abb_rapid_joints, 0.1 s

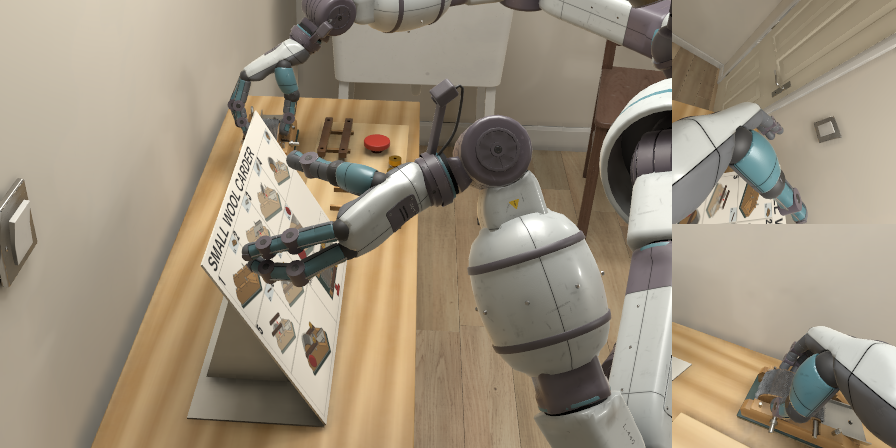R joints 130 25 -93 83 88 -48 41, 869 114 106, -16 32 -93, 89 45 0, 49, tips 22 24 153, 30 92 155, 6 93 155. L joints 13 57 71 140 38 -96 139, 470 671 353, 98 13 -15, 18 -92 36, 119, tips 21 13 152, 30 -130 154, 6 -130 154. Torso joints 291. Base. Camera -31 1420 923, 41 -73 -55, -87 -50 0
T_ROB_R: MoveAbsJ [129.7,25.1,-92.8,83.2,88.3,-47.7,40.6], vmax, fine, tool0;
T_ROB_R: g_MoveTo 48.6;
T_ROB_R: Set_thumb [21.6,23.6,153.2];
T_ROB_R: Set_index [30.0,92.3,154.6];
T_ROB_R: Set_middle [5.8,92.9,154.9];
T_ROB_L: MoveAbsJ [13.2,57.2,71.2,140.0,37.9,-95.9,139.3], vmax, fine, tool0;
T_ROB_L: g_MoveTo 119.0;
T_ROB_L: Set_thumb [21.3,13.5,151.9];
T_ROB_L: Set_index [29.9,-129.6,153.6];
T_ROB_L: Set_middle [5.8,-130.1,154.5];
Set_torso [291.4];
Set_base [0.0,0.0,0.0];

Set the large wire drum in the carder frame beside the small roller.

T_ROB_R: MoveAbsJ [129.8,25.1,-92.8,83.2,88.3,-47.8,40.6], vmax, fine, tool0;
T_ROB_R: g_MoveTo 48.8;
T_ROB_R: Set_thumb [21.6,22.7,153.2];
T_ROB_R: Set_index [29.9,93.2,154.6];
T_ROB_R: Set_middle [5.2,93.4,154.8];
